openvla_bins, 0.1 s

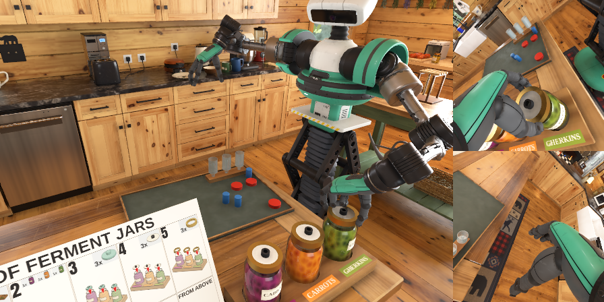R -72 -270 1129, -1 89 46, -89 21 -41, 96, tips 15 -12 123, 21 106 124, 4 106 125, -13 107 122, -28 104 102. L 292 154 728, -1 89 46, 64 36 -67, 67, tips 16 -6 124, 25 -88 126, 7 -89 125, -10 -42 56, -22 -42 51. Base. Camera 1547, 1 -89 -46

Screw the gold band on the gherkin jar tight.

128 128 128 128 128 128 255 128 128 128 128 128 128 128 128 128 128 128 128 128 128 128 128 128 128 127 122 125 182 128 128 128 128 128 128 128 128 128 128 128 128 128 128 128 128 128 128
